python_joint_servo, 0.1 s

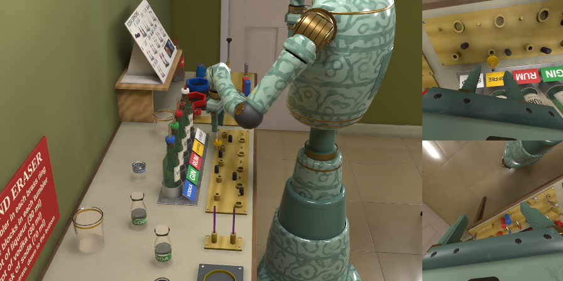R joints -6 126 -26 133 113 -49 45, 255 -417 293, -1 0 -100, -1 100 0, 110. L joints 28 28 -50 103 81 -123 93, 369 157 109, 0 0 -100, -1 100 0, 47. Torso joints 520. Base. Camera -300 1708 1011, 36 -79 -50, -91 -41 1
right.servo_j([-0.105, 2.199, -0.456, 2.327, 1.964, -0.864, 0.790])
right.gripper.move(0.110)
left.servo_j([0.483, 0.487, -0.865, 1.805, 1.407, -2.139, 1.627])
left.gripper.move(0.047)
torso.move(0.520)
base.move(0.000, 0.000, 0.000)

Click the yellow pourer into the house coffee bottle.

left.servo_j([0.455, 0.465, -0.873, 1.733, 1.319, -2.053, 1.546])
